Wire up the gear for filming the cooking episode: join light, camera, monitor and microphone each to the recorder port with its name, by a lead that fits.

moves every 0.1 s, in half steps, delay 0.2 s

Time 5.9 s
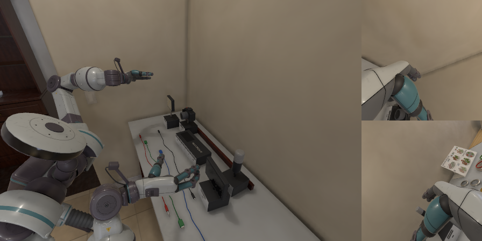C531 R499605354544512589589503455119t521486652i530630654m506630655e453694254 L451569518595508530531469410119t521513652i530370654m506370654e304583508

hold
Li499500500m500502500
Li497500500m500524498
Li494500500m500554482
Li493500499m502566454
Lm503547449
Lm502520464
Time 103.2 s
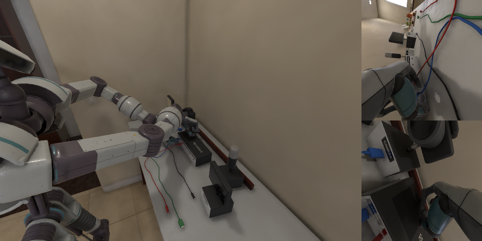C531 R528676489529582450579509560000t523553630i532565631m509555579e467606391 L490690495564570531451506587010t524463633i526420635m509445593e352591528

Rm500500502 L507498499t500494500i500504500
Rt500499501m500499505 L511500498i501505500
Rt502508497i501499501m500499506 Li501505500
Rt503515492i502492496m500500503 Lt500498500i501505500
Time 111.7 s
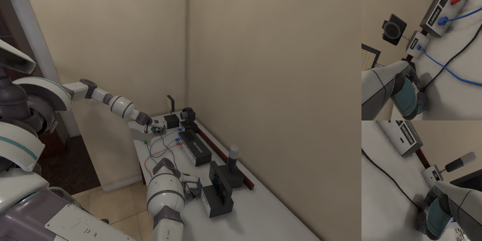C531 R520696382524591465592491539000t524542633i527571635m509554593e488623279 L454697538492590542407508464000t524458633i527429635m509445593e334595527

Rt502511495m500500496 Lt502488495i502512495m500500496
Ri502489495m500500496 Lm500500496
Rt502511495m500500496 Lm500500496
Rm500500496 Li502512494m500500496
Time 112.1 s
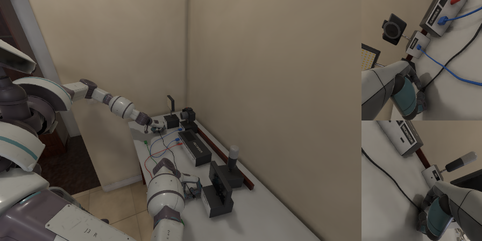C531 R520696382524591465592491539000t524543632i528571634m509554589e488623279 L454697538492590542407508464000t523457633i527429635m509445587e334595527

R497506500 L497508500
R497502500m500500496 L497502500m500500496
R497494500 L497492500
R499478501497500500500t502512495m500500496 L499476501
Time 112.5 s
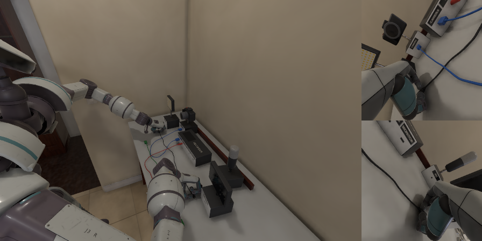C531 R520696382524591465592491539000t524543633i528571634m509554584e488623279 L454697538492590542407508464000t523457633i527429635m509445582e334594527

R498464507497498500500t502510495i501490495m500501497 L501460501500502503500t502490495i502510495m500499498
R493462522494490503500t502506497i500494497 L501458501501510510500t502493497i501507497
R484472542490480507500t502505498i500495498m500501498 L501466504502518517500t502495497i501505497
R479476568485468511500m500501499e525474553 L504474510502528526500
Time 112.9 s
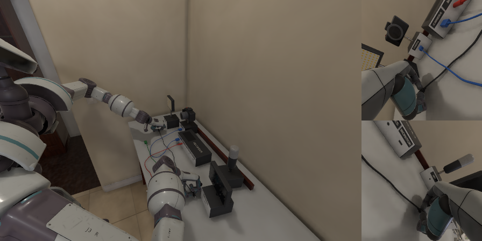C531 R519691383524590464591491540000t524543633i528570635m509555579e490621280 L454692538491590542406507465000t523457633i527430635m509444579e332591527

R474480590484460515500e527470568 L505482514500538533500t501493497i501506497
R470482601485454516500e524472570 L505484514497544535500t501494497
R468484603489452518500t502507497i501493497e519478567 L504486513494546532500t501492497i501507497
R468484603495450518500t502508496i501492496e516478562 L501486510493546528500t502491496i502508496
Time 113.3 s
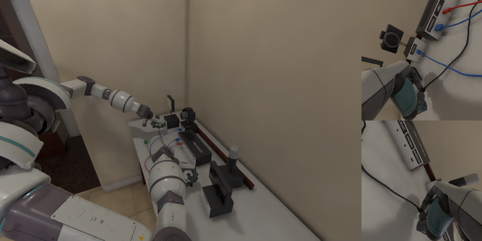C531 R515686398526588461579504561000t524543633i528570635m509556578e495615293 L455686541484587547401488488000t524458633i527430635m509444578e334588528

R468482603499450517500t502510495i501491495e513480556 L501486507490546525500t502490495i502509495
R468484601504450516500t502511495i501490494e508484547 L500486508488548519500t502489494i502510494
R468486601509450516500t502512494i502489494e507488540 L500488508488550514500t502488494i502511493
R469486599515452513500e503492533 L498490510488548508500
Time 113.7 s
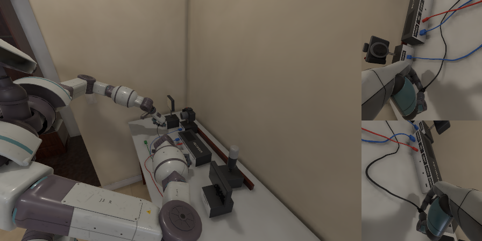C531 R509682420530590467551515585000t524543633i527570635m509556578e498611306 L455682542483586549407470522000t524457633i528430635m509444578e335586528

R469488596518452511500e502498528 L498492507486548505500i502511494
R471488592522452507500e499500523 L500488508486548499500
R472492588524454505500 L497492508486548494500
R474492584525456501500 L494494508489546488500
